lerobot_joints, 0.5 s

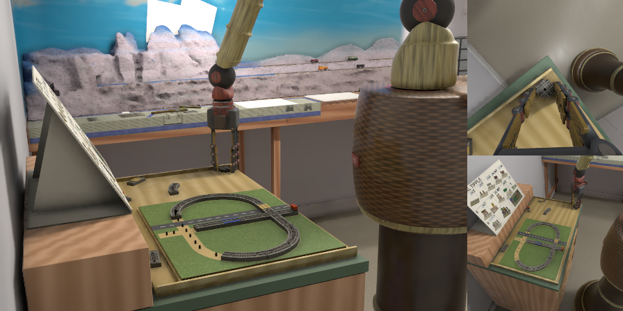R joints 28 36 41 78 0 24 -100, 538 -270 31, 0 0 -100, -95 31 0, 45. Torso joints 410. Base. Camera 595 1295 468, -5 -97 -25, -100 6 -3
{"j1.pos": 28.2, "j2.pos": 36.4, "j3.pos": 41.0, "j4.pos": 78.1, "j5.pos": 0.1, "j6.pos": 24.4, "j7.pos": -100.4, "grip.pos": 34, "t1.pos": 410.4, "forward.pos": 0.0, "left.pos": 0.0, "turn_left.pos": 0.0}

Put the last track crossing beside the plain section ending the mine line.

{"j1.pos": 28.1, "j2.pos": 35.4, "j3.pos": 40.8, "j4.pos": 78.8, "j5.pos": 0.2, "j6.pos": 24.9, "j7.pos": -100.1, "grip.pos": 26, "t1.pos": 410.4, "forward.pos": 0.2, "left.pos": -0.1, "turn_left.pos": 0.0}
